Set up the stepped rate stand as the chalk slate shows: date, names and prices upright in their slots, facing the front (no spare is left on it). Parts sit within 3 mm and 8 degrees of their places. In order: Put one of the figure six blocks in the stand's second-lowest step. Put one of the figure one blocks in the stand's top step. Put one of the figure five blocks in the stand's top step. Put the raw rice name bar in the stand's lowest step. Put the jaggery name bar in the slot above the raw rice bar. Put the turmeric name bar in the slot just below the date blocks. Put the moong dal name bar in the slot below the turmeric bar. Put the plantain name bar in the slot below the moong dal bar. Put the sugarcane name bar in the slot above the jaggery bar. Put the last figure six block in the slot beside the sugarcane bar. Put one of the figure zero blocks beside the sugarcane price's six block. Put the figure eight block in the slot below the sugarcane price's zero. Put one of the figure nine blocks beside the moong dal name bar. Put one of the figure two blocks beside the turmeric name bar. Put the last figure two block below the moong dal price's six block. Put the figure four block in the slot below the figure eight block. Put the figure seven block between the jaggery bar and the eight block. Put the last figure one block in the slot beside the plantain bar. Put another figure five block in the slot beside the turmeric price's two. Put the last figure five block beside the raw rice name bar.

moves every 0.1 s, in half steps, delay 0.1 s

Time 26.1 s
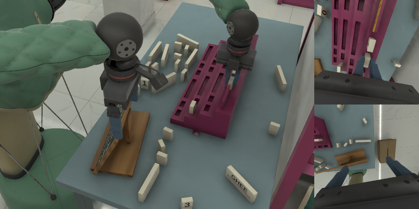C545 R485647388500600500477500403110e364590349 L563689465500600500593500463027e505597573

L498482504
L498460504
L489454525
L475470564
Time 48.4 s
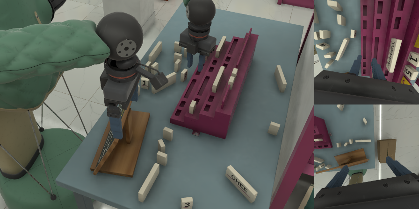C545 R485647388500600500477500403110e364590349 L530691489501600500579499439030e504602610

L401536540501536502500e501518532
L422544533501524502500e506520518
L446548523501514502500
L474540511
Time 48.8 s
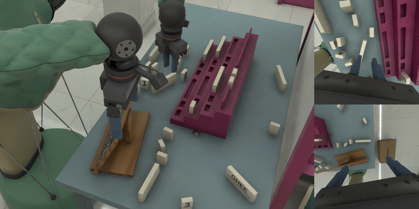C545 R485647388500600500477500403110e365590349 L512700496500600500564500423030e504605615

L493526504
L498510501
hold
hold
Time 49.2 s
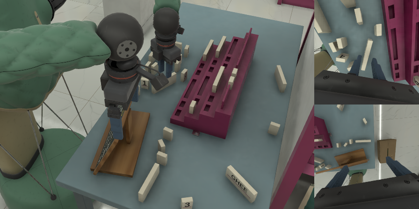C545 R486647387500600500477500403110e365590349 L510705496500600501563500423030e505606615

hold
L497510502
L496524500
L496538500
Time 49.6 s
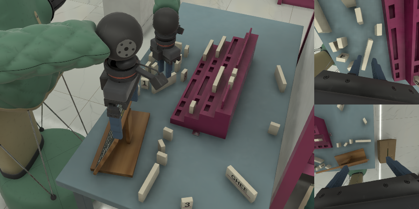C545 R485647388500600500477500403110e365590349 L509706496500600500563500423030e506607614

L498540501
L498534501
L499526503497500499470
L499512503
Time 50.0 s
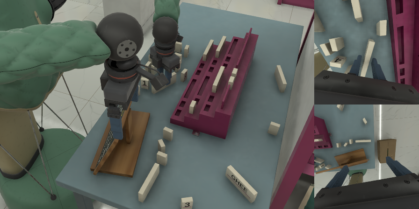C545 R485647388500600500477500403110e364590349 L509714496500600500563500423030e508611613

L498502504500500500500
hold
L498494501
L498478501
